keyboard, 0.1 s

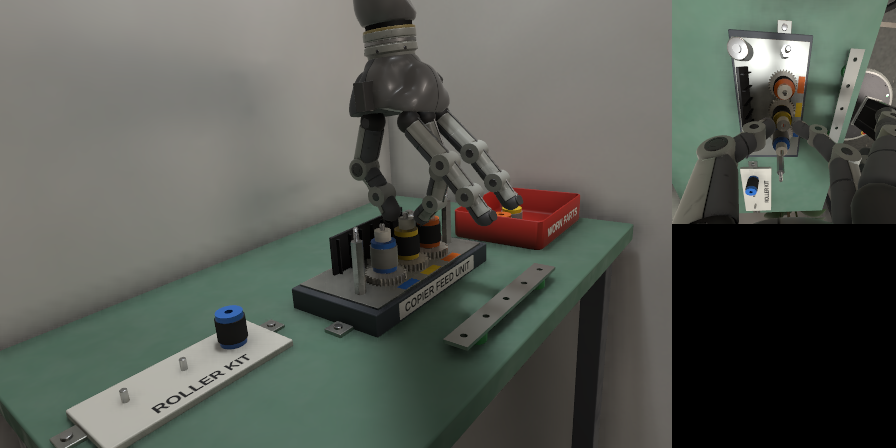R 71 168 595, 4 100 -4, 74 -5 -67, 23, tips 0 -24 176, 30 119 162, 0 22 178, -30 118 163. Camera 276, -3 30 96, 100 9 0

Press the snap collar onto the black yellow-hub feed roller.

> r1 index 0 1 -1
